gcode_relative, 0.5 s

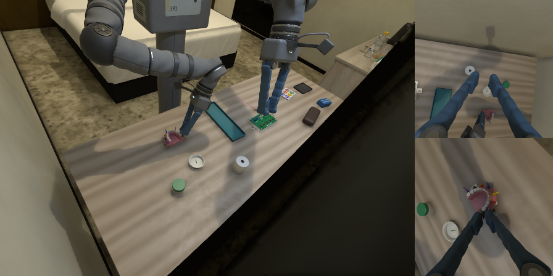R 486 -217 50, 10 -45 -89, -87 39 -29, 6. L 712 -123 307, 35 -20 -91, -1 -98 21, 22. Camera 896 -529 609, -45 49 -75, 60 79 16

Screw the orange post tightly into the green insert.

T1 G91 G1 X-0.3 Y-1.2 Z-2.0 A-0.2 B1.1 C2.4 S0.0
